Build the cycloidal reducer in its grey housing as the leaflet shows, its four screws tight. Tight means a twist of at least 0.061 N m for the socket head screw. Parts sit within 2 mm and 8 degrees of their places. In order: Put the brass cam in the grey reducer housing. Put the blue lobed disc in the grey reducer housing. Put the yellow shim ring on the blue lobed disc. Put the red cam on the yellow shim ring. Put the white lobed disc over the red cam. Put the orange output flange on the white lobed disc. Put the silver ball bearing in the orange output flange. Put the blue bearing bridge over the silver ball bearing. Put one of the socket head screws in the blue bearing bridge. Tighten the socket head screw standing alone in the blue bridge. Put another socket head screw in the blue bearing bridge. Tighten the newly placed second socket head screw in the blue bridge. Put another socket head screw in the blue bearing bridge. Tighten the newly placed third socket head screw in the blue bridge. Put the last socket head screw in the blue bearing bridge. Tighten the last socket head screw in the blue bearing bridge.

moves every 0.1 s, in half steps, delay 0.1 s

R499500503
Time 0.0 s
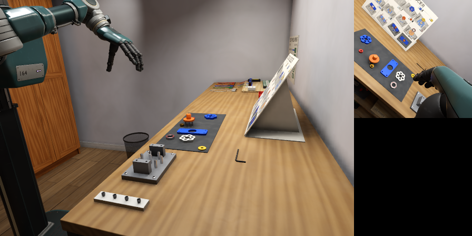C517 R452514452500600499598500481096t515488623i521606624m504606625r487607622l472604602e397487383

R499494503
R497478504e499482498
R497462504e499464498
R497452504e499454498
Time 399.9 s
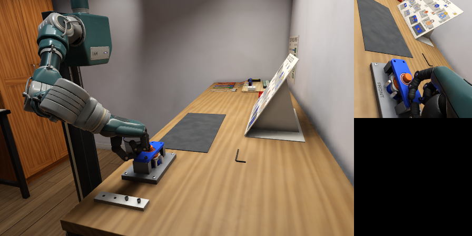C517 R470566382515599508586483547000t513538606i524553609m506544570r490541563l478540556e393532426

Ri497495497
hold
Rt504505497
Ri499495497
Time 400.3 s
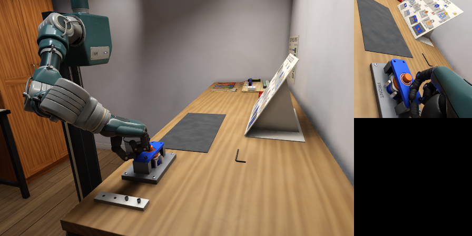C517 R470566382515599508586483547000t514538607i522554609m506544570r490541563l478540556e393532426

Rt502505497
Rt500501498i500499498
Rt499498499i502503499
Rt498497500i502504500
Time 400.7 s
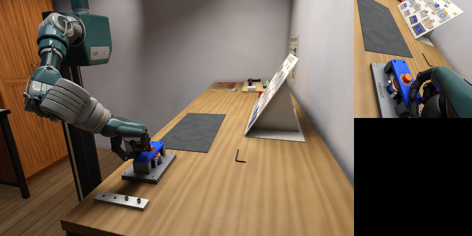C517 R471566382515599508586483547000t514537606i522554608m506544570r490541563l478540556e393532426

Rt500497500i501504500
Rt502498500i498503500
Rt504499500i496502500
Ri496501500
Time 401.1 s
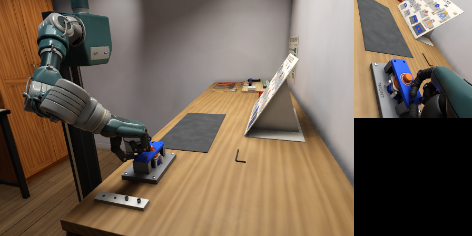C517 R470566382515599508586483547002t515534605i522559608m506544570r490541563l478540556e393532426

Rt499500500i501500500m500500501
Rt500499500i499501500m500500503r500500502l500500501
Rt501499501i498502500m500500504r500499503l500500502
Rr500500502
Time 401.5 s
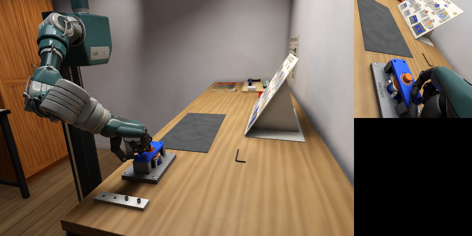C517 R470566382515599508586483547003t516534606i520560608m506544572r490541564l478540557e393532426

Rr500500502
R500500504l500499501
hold
Rl501499501
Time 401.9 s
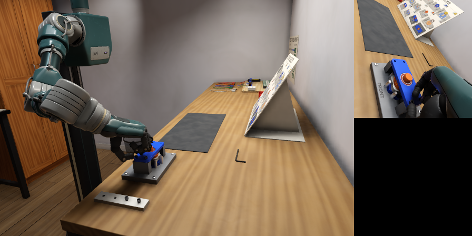C517 R471566383515599508586483547005t517533607i518561608m506544574r490541566l478540559e393532426

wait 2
Rt500505500i500495500
hold
Ri500495500
Rt500497500i501495500
Rt500497499i501495499
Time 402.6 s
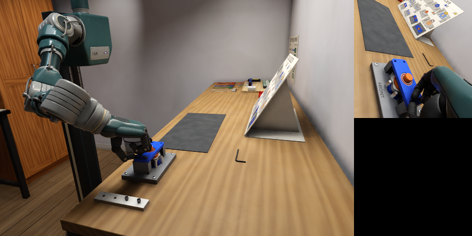C517 R470566382515599508586483547000t517536607i518556608m506544574r490541566l479539560e393532426

Rt500500499i500498499r500500499
Rt500503498i500498498m500500498r500500497l500500498
Rt500502499i500500499m500500497
R496498502499500498500t500503499i500498499m500500497r500500497l500500497
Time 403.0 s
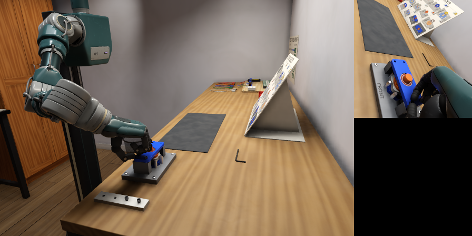C517 R471566383515599508586483547000t517535606i519554608m506544573r490541565l479539559e393532426

Rm500500497r500500497
Rm500500497l500501498
Rt501501500r500501498
hold
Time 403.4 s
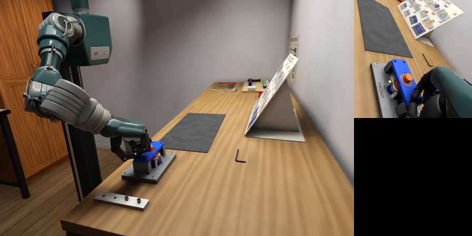C517 R471566383516598508586482547000t517536606i519554608m507544568r490541561l479540555e393532426

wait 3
Rt500502499
Ri501496498l500500499
Rt500503499m500500499r499500499
Rm500500498r499501498l500500498
Rt500504498i501495497m500500497r500501498l500501498
Rm500500497r500501498
Rr500501498l500501498
Rm500501498r500501498
hold
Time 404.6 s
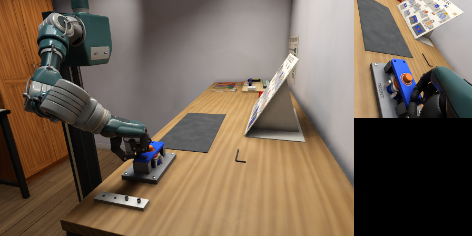C517 R471566382516598508586483547000t517536606i519554608m507544564r490543557l478542552e393532426

hold
Rt500502499i500498499m500499502r500500501l500500501
Rt500498500i500504500m500499503r500499502l500500502
Rt499497500i501505500m500500503r500499503l500499502
Rt497498500i504503500m500500503l501499502
Rt494500500i506500500r500500502
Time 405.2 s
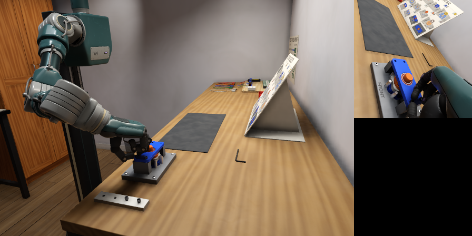C517 R470566382515598508586483547001t517535606i519557608m507544566r490542559l478541553e393532426

Rt492501500i506497500m500500502r500500502l500500502
Rt495502500i504496500
Rt499504500i501495500m500500501l500500501
Rt503506499i497494498m500500501r500500501
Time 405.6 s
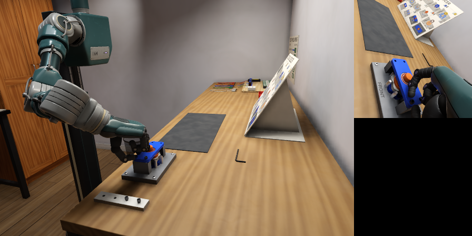C517 R470566382516598508586483547000t509535606i527556608m507544569r490542561l478541555e393532426

Rt505507498i495493497
Rt505504499m500500501
Rl500500501
Rt505504498r500500501
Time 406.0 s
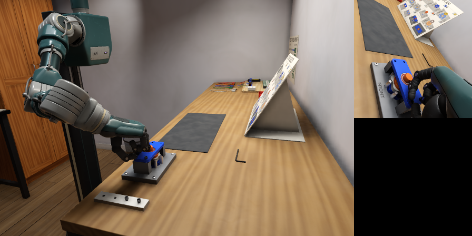C517 R470566382516598508586482547000t511538607i524553608m507544570r490542562l478541556e393532426

Rt505505497i497495496
Rt505505497
Rt505505497m500500501
Rt504505497i498495497
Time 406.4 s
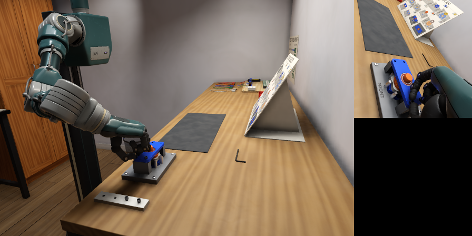C517 R470566382516598508586482547000t515537607i522554609m507544570r490542563l478541557e393532426

Rt505506497
hold
Rt502499499i500501499
Rt502498499i500504499
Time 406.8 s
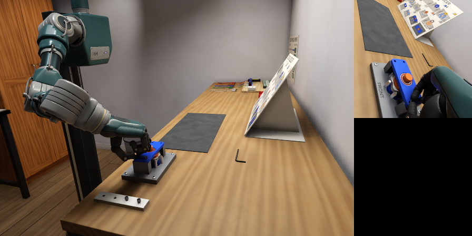C517 R471566382516598508586482547000t518536607i519554609m507544571r490542563l478541557e393532426

Rt501497499i499505500
Rt498498500i501504500
Rt494499500i505501500
Rt491501500i508497500
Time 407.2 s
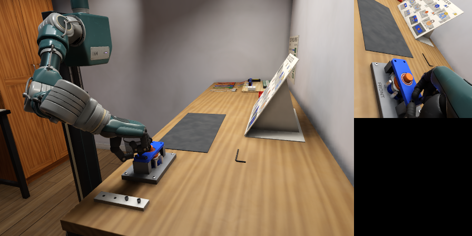C517 R470566382516598508586483547003t519534606i519559608m507544571r490542563l478541557e393532426

Rt491502500
Rt496503500i503496500
Rt502505500i499494499
Rt505507499i496492498
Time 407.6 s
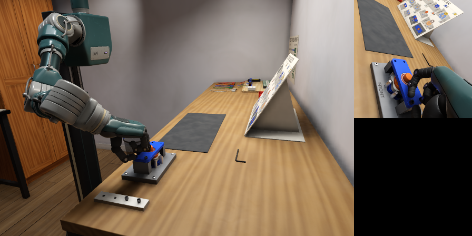C517 R470566382516598508586482547000t509536606i527556608m507544571r490542563l478541557e393532426

Rt506505499i496494498
hold
Ri497496497
Rt505505497
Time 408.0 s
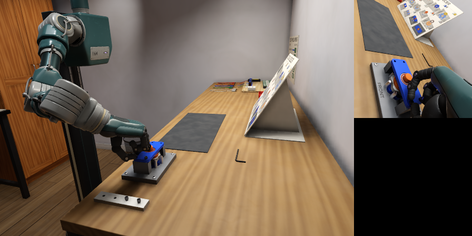C517 R470566382516598508586482547000t512538607i525552609m507544571r490542563l478541557e393532426

Rt505505497i496496496
Rt506505497
Ri497495497
R499498503t505506497
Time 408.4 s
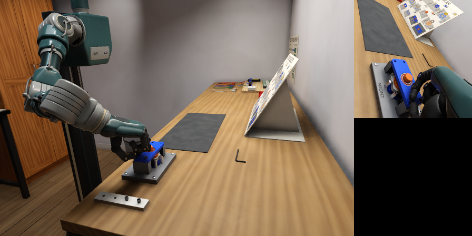C517 R470566382516598508586482547000t515537607i521554608m507544571r490542563l478541557e393532426

hold
Rt502500499i500501500
Rt502498499i500503500
Rt502497499i500505500
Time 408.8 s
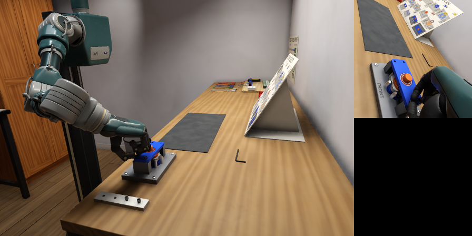C517 R471566382516598508586482547000t518536607i519554608m507544571r490542563l478541557e393532426

Rt500497500
Rt495499500i503502500
Rt492500500i507499500
Rt491502500i508497500
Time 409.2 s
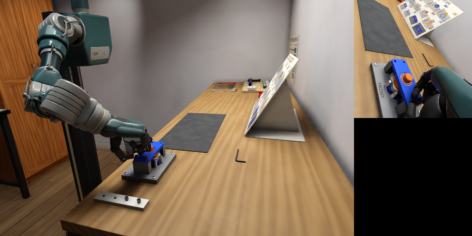C517 R470566382516598508586482547003t518534606i520559608m507544571r490542563l478541557e393532426

Rt494503500i504496500
Rt499504500i500495499
Rt503506499i496493498
Rt505507498i495492497
